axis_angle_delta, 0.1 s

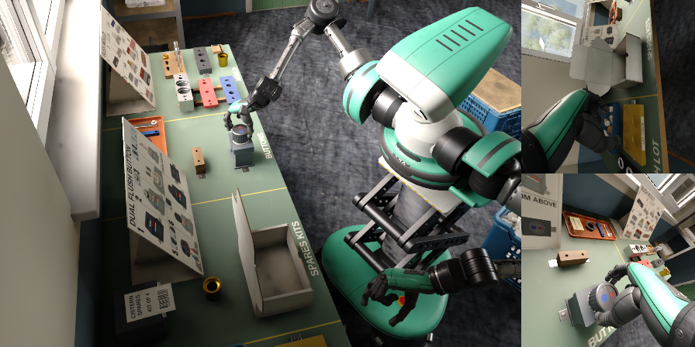R 432 -441 128, 0 1 -100, 36 -93 -1, 64, tips 15 7 124, 24 86 125, 7 87 126, -10 40 63, -22 40 56. L 534 297 178, 58 9 -81, -32 94 -13, 34, tips 15 -13 125, 15 -81 126, 6 -43 74, -10 -40 66, -21 -39 60. Base. Camera 1009 542 1047, -40 -59 -70, -83 55 0

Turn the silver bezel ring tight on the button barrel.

right position: -0.1 -0.1 0.1; rotation: -0.02 -0.01 1.00 29.0; gripper: 6.5; thumb: 0.0 0.0 0.0; index: 0.0 0.0 0.0; middle: 0.0 -0.1 0.0; ring: 0.0 0.0 0.1; little: 0.0 0.0 0.1
left position: 0.0 0.0 0.0; gripper: 3.4; thumb: 0.0 0.0 0.0; index: 0.0 -0.1 0.0; middle: 0.0 0.0 0.0; ring: 0.0 0.0 -0.1; little: 0.0 0.0 0.0
base: 0.0 0.0 0.0
